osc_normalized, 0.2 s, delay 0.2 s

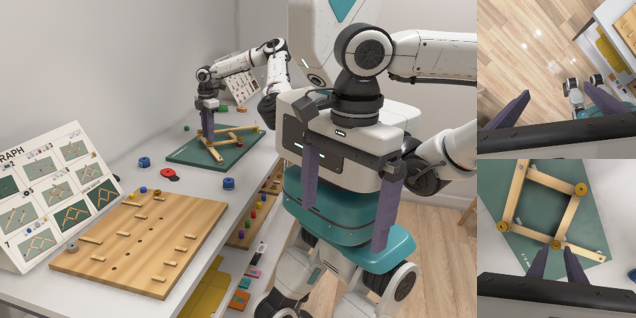R 35 -690 870, 0 -1 -100, 3 100 -1, 35. L 349 268 1107, 0 0 -100, 0 -100 0, 128. Base. Camera 749 570 1442, -51 -74 -43, -82 57 -2

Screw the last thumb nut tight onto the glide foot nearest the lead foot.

[0.298, 0.191, 0.014, 0.007, 0.006, 0.298, 0.45, 0.000, 0.000, 0.000, 0.000, 0.000, 0.000, -1.00, 0.000, 0.000, 0.000]
